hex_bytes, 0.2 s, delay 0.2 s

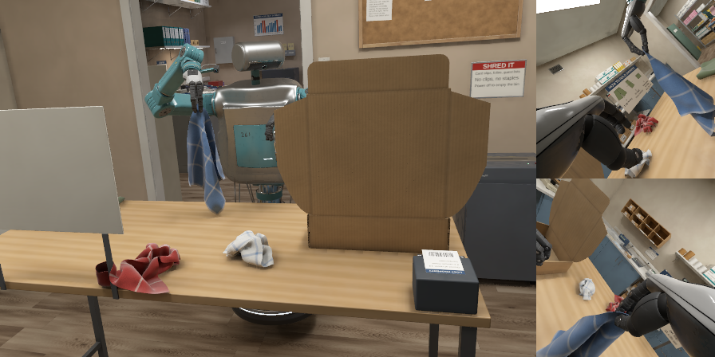R -240 160 1491, 2 98 -20, 9 -20 -98, 0, tips 15 40 124, 22 52 125, 4 52 124. L 6 276 1469, -39 85 -35, 63 52 57, 39, tips 15 -20 124, 21 -74 126, 4 -74 125. Base. Camera 536, -2 27 96, 100 7 0

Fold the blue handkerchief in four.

85784078A7D580F7EAFFF8008008008008008008008008007D78B581D8A080681496B800800800800800800800800800800800800
